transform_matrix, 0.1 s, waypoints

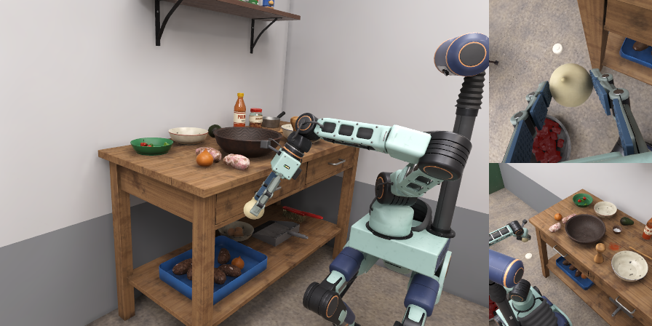R 396 -290 535, 37 -35 -86, -77 -64 -8, 60. Camera 1186 296 946, -75 -61 -28, -64 77 5
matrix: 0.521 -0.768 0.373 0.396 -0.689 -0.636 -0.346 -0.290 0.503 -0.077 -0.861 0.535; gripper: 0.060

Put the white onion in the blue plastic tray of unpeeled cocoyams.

matrix: 0.481 -0.799 0.361 0.376 -0.718 -0.595 -0.361 -0.303 0.504 -0.086 -0.860 0.434; gripper: 0.050
